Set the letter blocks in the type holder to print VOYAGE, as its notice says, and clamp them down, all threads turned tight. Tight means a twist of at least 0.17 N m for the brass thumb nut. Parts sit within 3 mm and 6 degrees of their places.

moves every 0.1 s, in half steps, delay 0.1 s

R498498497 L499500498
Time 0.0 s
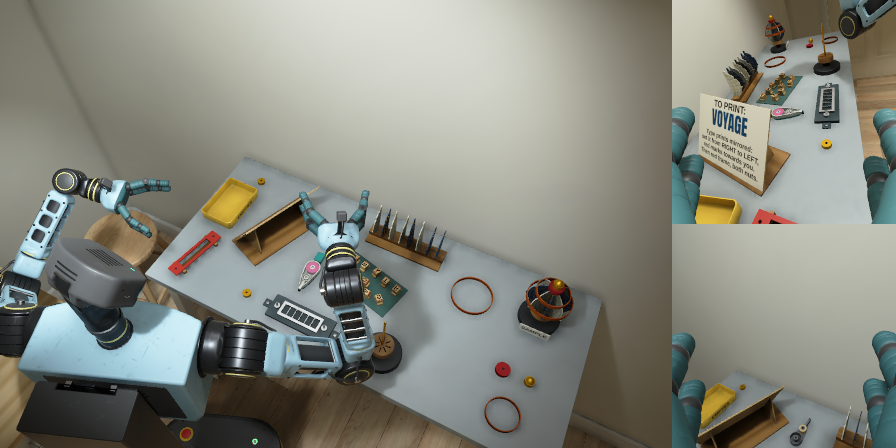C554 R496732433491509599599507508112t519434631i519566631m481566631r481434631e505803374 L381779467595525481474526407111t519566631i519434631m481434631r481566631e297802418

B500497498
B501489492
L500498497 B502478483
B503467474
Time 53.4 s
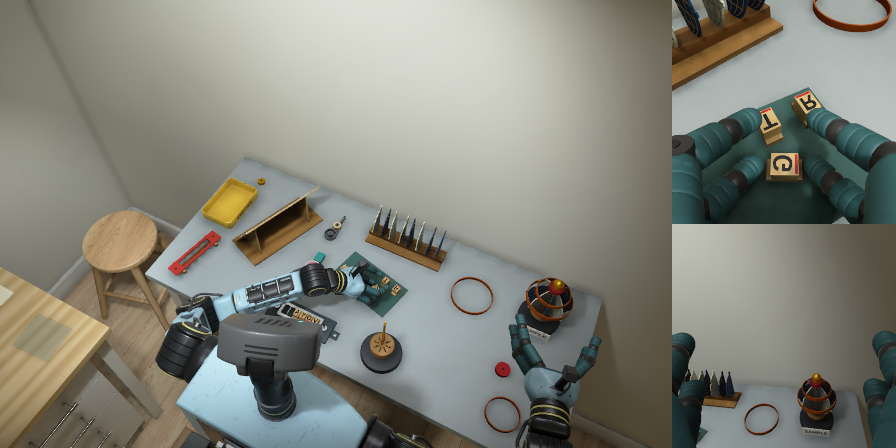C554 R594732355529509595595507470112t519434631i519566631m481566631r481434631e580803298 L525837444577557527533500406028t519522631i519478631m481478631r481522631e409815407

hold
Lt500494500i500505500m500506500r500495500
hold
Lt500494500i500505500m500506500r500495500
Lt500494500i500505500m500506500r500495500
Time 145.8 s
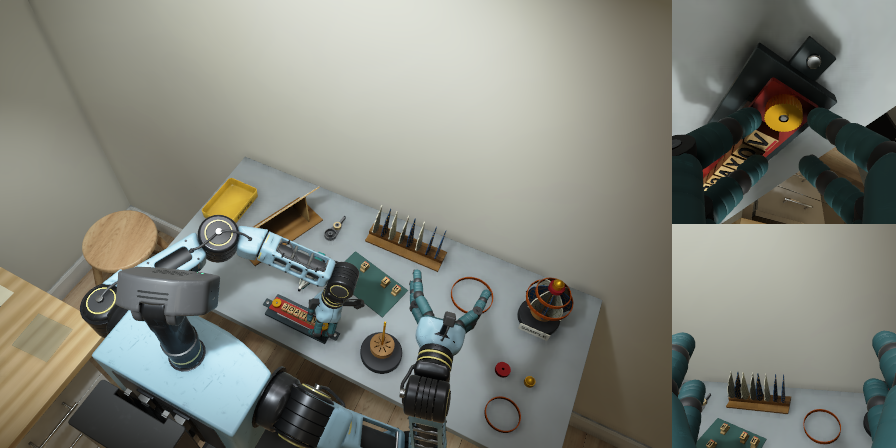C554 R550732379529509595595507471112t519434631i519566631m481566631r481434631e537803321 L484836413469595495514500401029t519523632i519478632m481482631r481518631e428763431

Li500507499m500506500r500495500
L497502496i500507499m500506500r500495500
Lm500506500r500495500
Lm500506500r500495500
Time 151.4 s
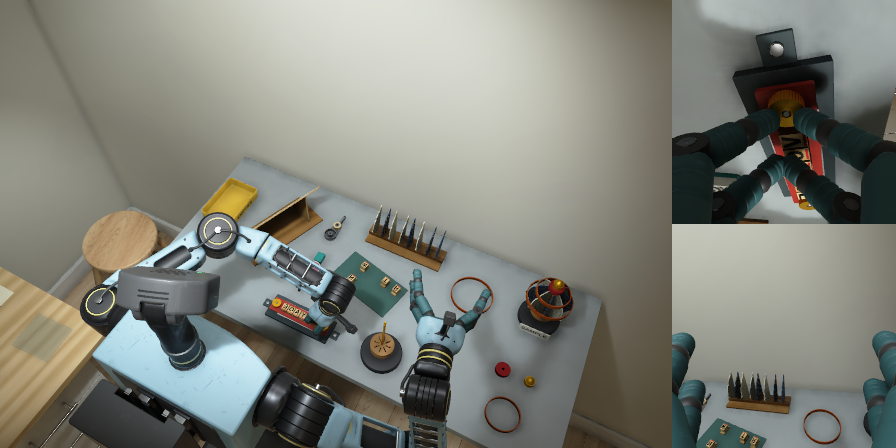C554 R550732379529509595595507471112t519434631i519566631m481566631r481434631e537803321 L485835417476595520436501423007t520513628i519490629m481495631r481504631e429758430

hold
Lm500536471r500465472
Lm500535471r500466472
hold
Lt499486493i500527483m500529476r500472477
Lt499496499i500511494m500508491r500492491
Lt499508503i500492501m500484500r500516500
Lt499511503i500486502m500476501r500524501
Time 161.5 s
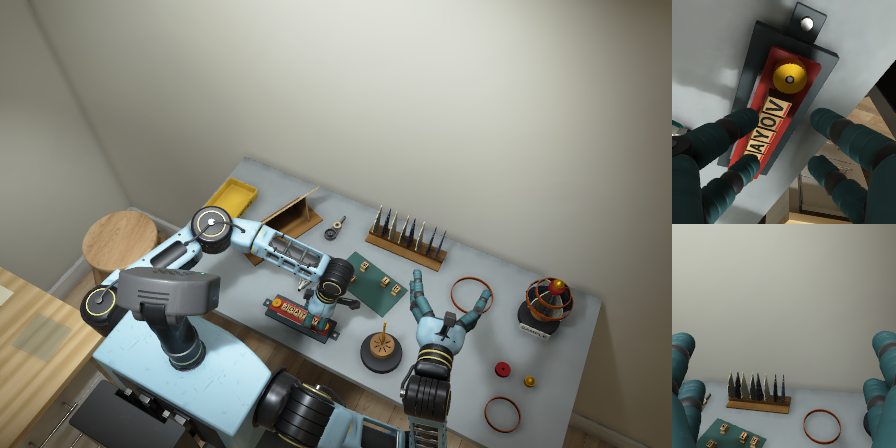C554 R550733379528509595595507471112t519434631i519566631m481566631r481434631e537803321 L480829416471596504489500401032t519524631i519476631m481475631r481525631e423758435

L380520556500470466500
L380530554500470466500
L393536544500474470500
L419538531499482480500
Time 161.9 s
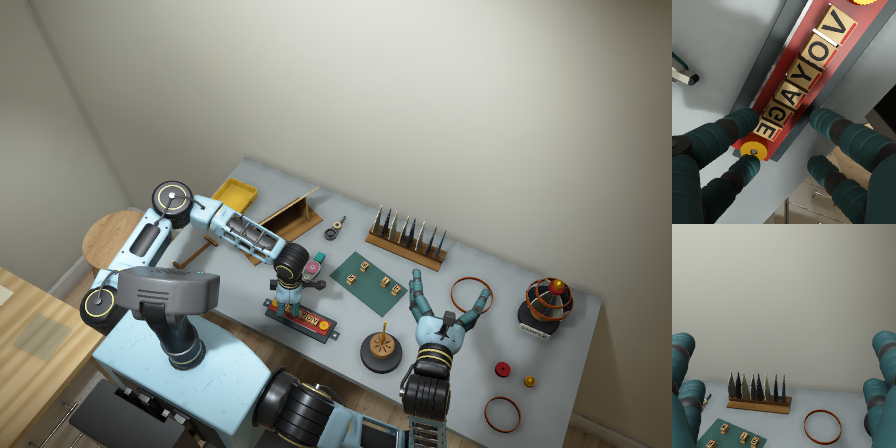C554 R550732379528509596595507471112t519434631i519566631m481566631r481434631e537803321 L461831426491600501506501400032t519524631i519476631m481475631r481525631e397754450

L448536519501490490500
L473526510499494496500
hold
hold
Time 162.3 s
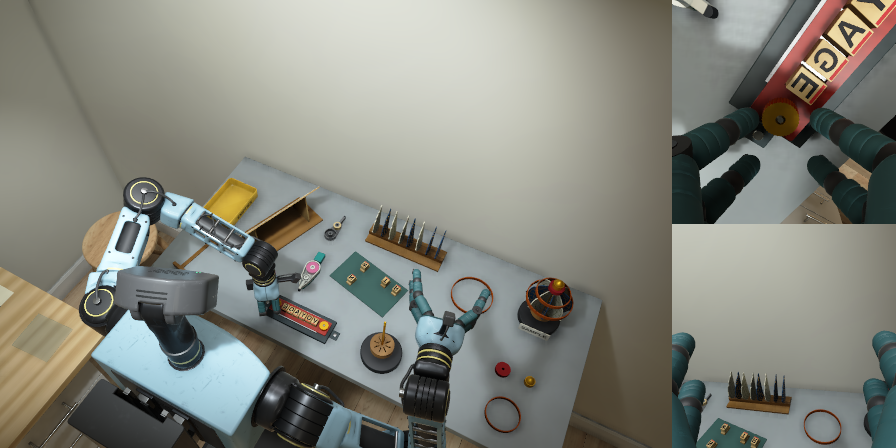C554 R550732379528509595595507471112t519434631i519566631m481566631r481434631e537803321 L450838430500600500514500401032t519524631i519476631m481475631r481525631e382757453

hold
hold
Lt500495500i500505500m500505500r500495500
hold
Lt500495500i500501500m500505500r500495500
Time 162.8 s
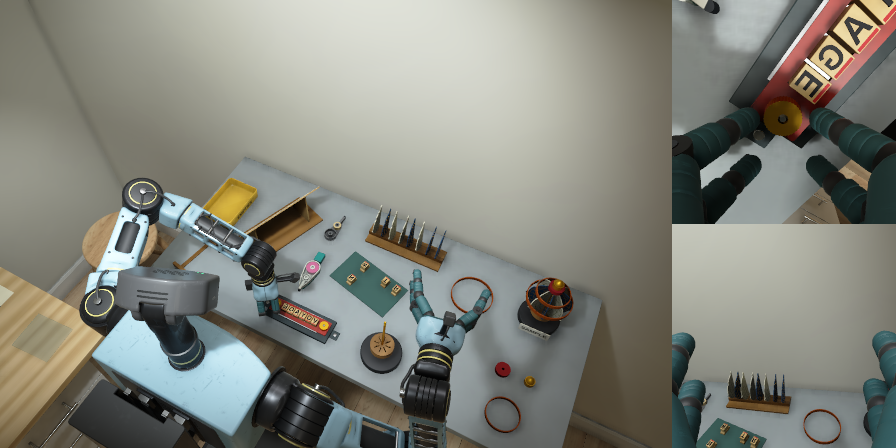C554 R550732379529509595595507471112t519434631i519566631m481566631r481434631e537803321 L450838430501600500515500401030t519523631i519477631m481477631r481523631e381757453

Lt500495500i500500499m500505500r500495500
Lt500495500m500505500r500495500
Lt500495500m500505500r500495500
Lt500499500m500505500r500495500
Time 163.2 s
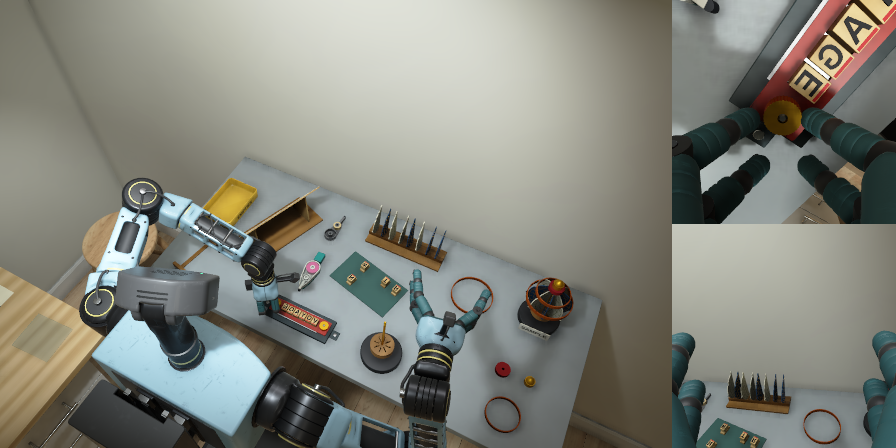C554 R550732379529509595595507471112t519434631i519566631m481566631r481434631e537803321 L450838430501600500515499401025t519518631i519477631m481483631r481517631e381757453

Li500499500m500505500r500495500
Lt500501500m500505500r500495500
Lm500505500r500495500
Lm500505500r500495500
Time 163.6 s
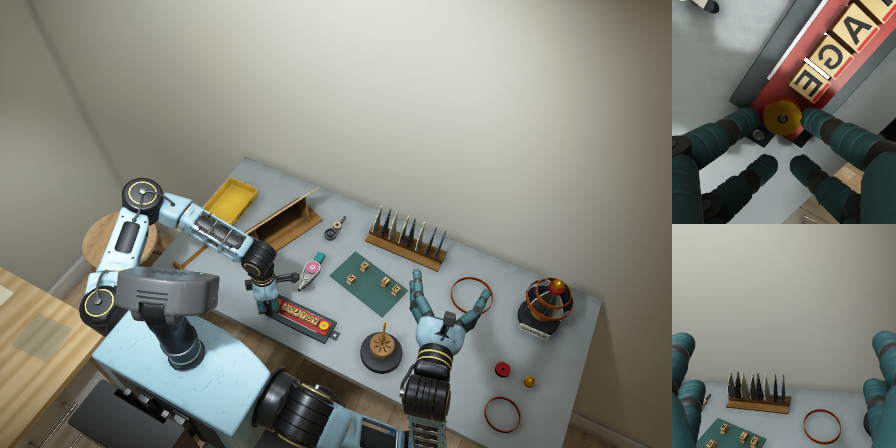C554 R550732379529509595595507471112t519434631i519566631m481566631r481434631e537803321 L450838430501600500515499401025t519518631i519476631m481489631r481511631e381757453

Lm500505500r500495500
Lm500505500r500495500
Lt500495498i500506499m500506497r500494497
Lt500485494i500522493m500520488r500481489
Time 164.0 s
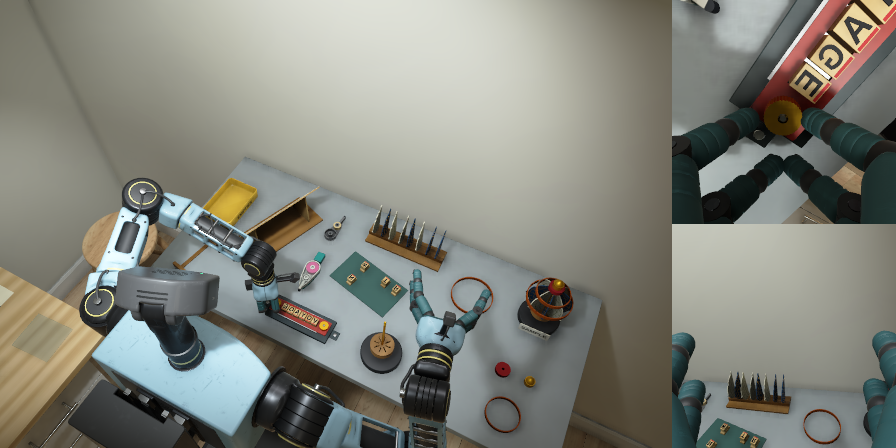C554 R550732379529509595595507471112t519434631i519566631m481566631r481434631e537803321 L450838430501600500515499401026t519518631i519476631m481493631r481507631e381757453

Lt500477489i500534484m500531478r500470478
Lt500476488i500534482m500533475r500467475
Lt500476488
L498500502500508500500
L499500504500524500500
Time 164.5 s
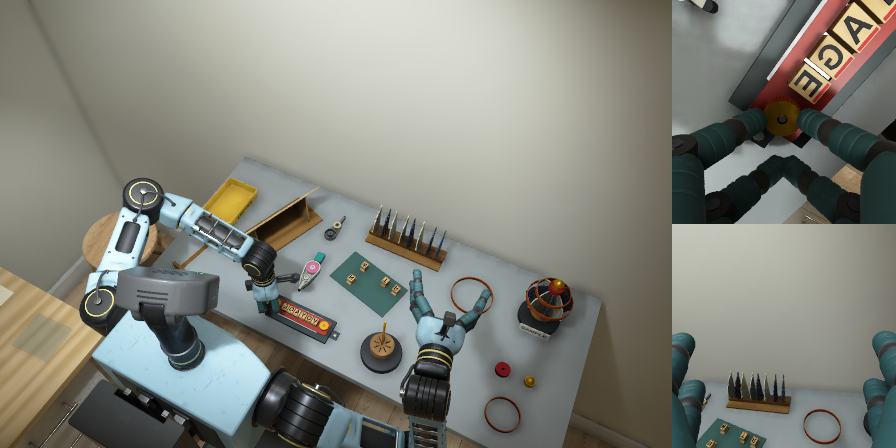C554 R550732379529509595595507471112t519434631i519566631m481566631r481434631e537803321 L450838430500600500514500401017t519516630i519482630m481495630r481505630e382757453

L497500506502536500500
L499500508502544500500
L499500508500546500500e500494500
L499500508500546500500
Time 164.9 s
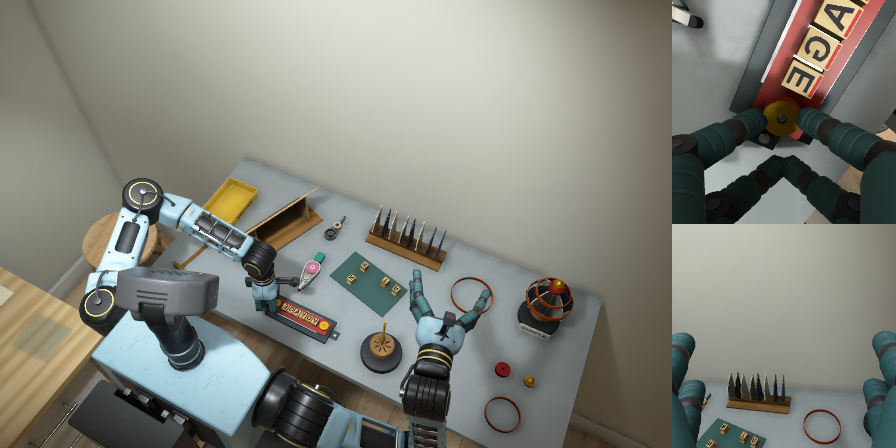C554 R550732379529509595595507471112t519434631i519566631m481566631r481434631e537803321 L450838431500600500493500400017t520515630i519482630m481495630r481505630e382757453

L499500508500546500500
L499500508500546500500
L501500508500546500500
L501500508500546500500
